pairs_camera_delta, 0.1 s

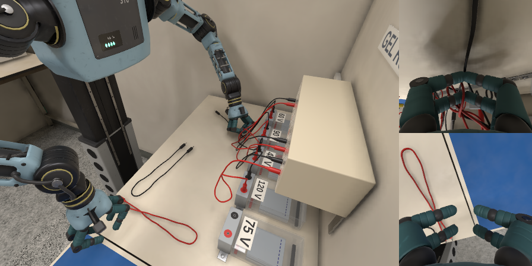R -226 244 488, 15 81 57, -70 49 -52, 23, tips 19 -20 109, 19 20 109, -19 20 109, -19 -20 109. L 194 7 880, 26 96 11, 90 -29 34, 0, tips 19 3 110, 19 -6 111, -19 -4 110, -19 4 110. Base. Camera 580, -2 -78 -63

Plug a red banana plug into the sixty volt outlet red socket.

R: position x=+0 y=+0 z=+0 grip=+1 thumb thumb_x=+0 thumb_y=+0 thumb_z=+0 index index_x=+0 index_y=+0 index_z=+0 middle middle_x=+0 middle_y=+0 middle_z=+0 ring ring_x=+0 ring_y=+0 ring_z=+0 | L: position x=-6 y=-14 z=+1 rotation rx=-0.1 ry=+0.0 rz=+0.0 thumb thumb_x=+0 thumb_y=-18 thumb_z=-20 index index_x=+0 index_y=+25 index_z=-31 middle middle_x=+0 middle_y=+24 middle_z=-31 ring ring_x=+0 ring_y=-24 ring_z=-30
